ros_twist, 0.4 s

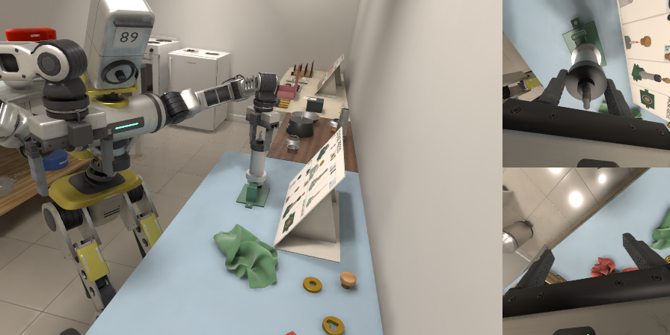R 375 -277 315, 0 0 -100, 0 100 0, 110. L 329 363 204, 0 0 -100, 99 -14 0, 59. Base. Camera 955 -539 633, -53 73 -43, 78 62 9

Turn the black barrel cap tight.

right_twist: {linear: {x: 0.000, y: 0.000, z: 0.000}, angular: {x: 0.00, y: 0.00, z: 0.00}}
right_gripper: {position: 0.110}
left_twist: {linear: {x: 0.000, y: 0.000, z: -0.002}, angular: {x: 0.00, y: 0.00, z: -2.22}}
left_gripper: {position: 0.049}
cmd_vel: {linear: {x: 0.000, y: 0.000}, angular: {z: 0.000}}
